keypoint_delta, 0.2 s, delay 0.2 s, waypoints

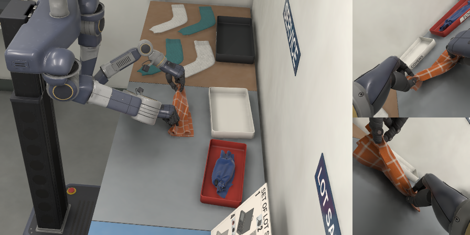R 48 1350 1615, 48 88 -3, 88 -48 -2, 0, tips 15 38 125, 16 53 126, 6 44 67, -10 40 59, -21 39 53. L 60 1272 1762, 23 97 -3, -93 23 27, 0, tips 16 -40 123, 16 -56 124, 7 -45 63, -10 -43 56, -22 -42 51. Base. Camera 2175, 2 63 78, 100 -4 0

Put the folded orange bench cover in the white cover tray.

R500490501500500498500500498t502521492i504480492m500501496r500501498l500501499 L501496502502500500502500500t500488496i502512496m500501501r500501501l500500500 B500500500
